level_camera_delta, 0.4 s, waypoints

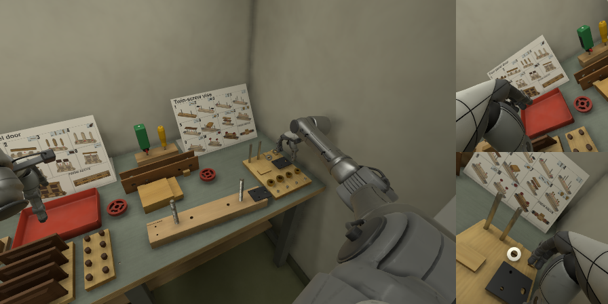R 268 643 795, 0 100 0, -48 0 88, 65, tips 12 10 134, 26 91 135, 7 92 135, -11 44 71. L -443 416 346, 0 100 0, 63 0 -78, 104, tips 9 10 133, 25 -112 135, 7 -113 135, -11 -113 131. Base. Head -39 38. Camera 1521, 0 62 78, 100 0 0

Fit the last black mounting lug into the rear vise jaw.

R499541501500500500501t500500500m500500500r499500500 L500500500 B500500500 E500500
